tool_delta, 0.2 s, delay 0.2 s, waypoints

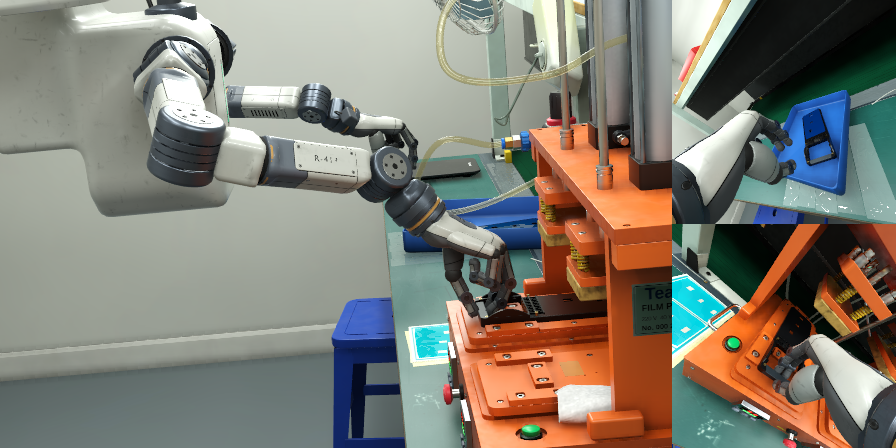R 144 494 1399, 5 100 -6, 100 -5 2, 7, tips 16 35 124, 24 57 125, 7 57 125, -10 43 56, -22 41 51. L 84 460 2163, 31 94 13, -87 33 -35, 20, tips 15 -29 125, 24 -65 126, 6 -64 125, -10 -40 66, -21 -39 60. Camera 630, -3 25 97, 99 10 0

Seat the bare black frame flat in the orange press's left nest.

R498500486493505501493t502520492i498491497m499489494r500499500l500500500 L500500500500500501501t500500500i500500500m500500500r500500499l500500500
